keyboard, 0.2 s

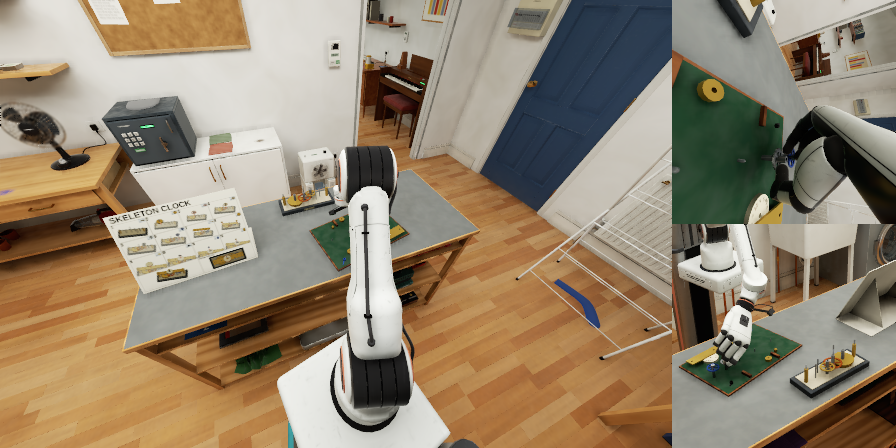R 194 731 773, 61 79 -7, 12 0 99, 10, tips 24 44 154, 25 89 156, 9 62 105, -14 58 94, -30 56 84. Camera 783, 0 72 70, 100 0 0

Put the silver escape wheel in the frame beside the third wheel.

> x2 thumb 0 3 0 index 1 -1 0
